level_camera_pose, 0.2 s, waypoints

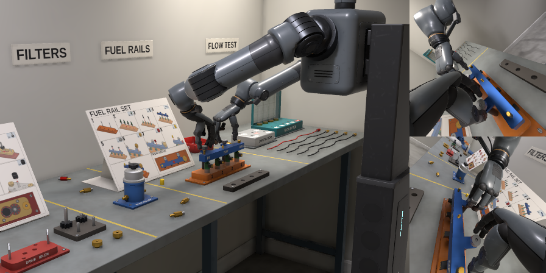R 78 422 1902, 0 100 0, -94 0 -33, 53, tips 7 0 123, 26 70 124, 6 70 124, -13 40 66. L -1 421 1801, 0 100 1, -70 0 -72, 29, tips 17 -23 124, 26 -70 125, 6 -69 124, -13 -40 67. Base. Camera 544, 0 21 98, 100 0 0
R519605725500600500406500467053t500500500i500500500m500500500r500500500 L500605700500600501430500428029t500500500i500500500m500500500r500500500 B500500500

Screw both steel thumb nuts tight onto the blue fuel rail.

R519606725500600500406500466037t508519501r500500499 L499605700500600501431500428030i500499500 B500500499
